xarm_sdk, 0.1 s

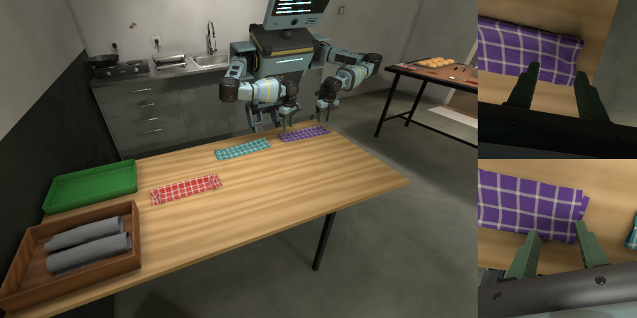R 395 -122 75, 5 2 -100, 38 -93 0, 43. L 405 106 70, -7 0 -100, 7 100 0, 43. Base. Camera 1360 -748 681, -76 26 -59, 35 94 -4
right.set_servo_cartesian([394.8, -121.8, 74.8, 179.8, -3.0, 22.2])
right.set_gripper_position(335)
left.set_servo_cartesian([405.2, 106.3, 70.5, -180.0, -3.8, 176.1])
left.set_gripper_position(335)
base.move(0.0, 0.0, 0.0)

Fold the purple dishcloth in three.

right.set_servo_cartesian([395.3, -117.7, 70.8, 179.8, -3.0, 13.8])
left.set_servo_cartesian([405.0, 104.3, 67.5, -179.9, -3.7, 176.1])
base.move(0.1, -0.2, 0.0)
